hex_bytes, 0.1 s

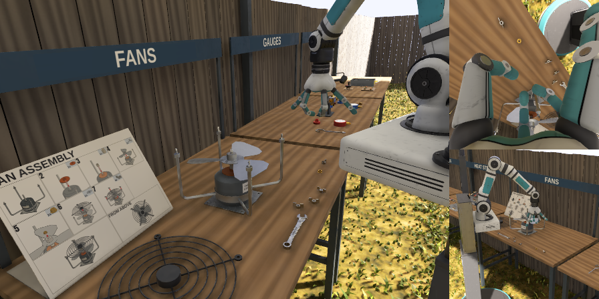R 321 284 1065, 0 100 -1, -58 -1 -81, 34, tips 0 -29 133, 112 -37 129, 13 18 132, -14 19 133, -112 -36 130. Base. Camera 526, -2 35 94, 100 6 0

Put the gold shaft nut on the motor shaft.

8137928C58007ED7D4D1480080C806800800800800800800800800800800800800800800800
